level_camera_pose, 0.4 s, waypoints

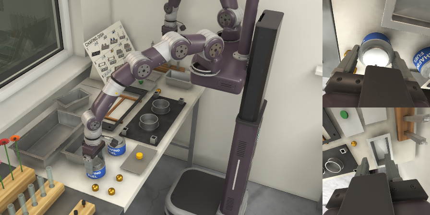R 79 841 1901, 0 100 -1, 49 1 87, 40. L -232 1028 1107, 0 100 0, 39 0 92, 79. Base. Camera 1861, 2 55 83, 100 -4 0
R520710725500600499549501587040 L442757527500600500539500592079 B500500500

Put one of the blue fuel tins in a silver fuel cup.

L442755527500600500539501592075
